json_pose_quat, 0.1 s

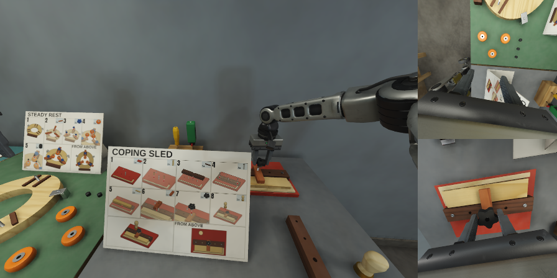R 510 -375 117, 0 0 -100, 28 96 0, 43. L 449 320 324, 0 0 -100, 87 -50 0, 58. Base. Head -17 29. Camera 127 -27 485, 84 -26 -48, -30 -96 0
{"right": {"position": [0.510, -0.375, 0.117], "rotation": [0.000, -0.141, -0.990, -0.001], "gripper": 0.043}, "left": {"position": [0.449, 0.320, 0.324], "rotation": [0.002, -0.865, -0.502, 0.000], "gripper": 0.058}, "base": [0.000, 0.000, 0.000], "head": [-0.300, 0.504]}

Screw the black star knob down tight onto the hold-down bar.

{"right": {"position": [0.522, -0.380, 0.106], "rotation": [0.001, -0.096, -0.995, -0.001], "gripper": 0.033}, "head": [-0.298, 0.504]}
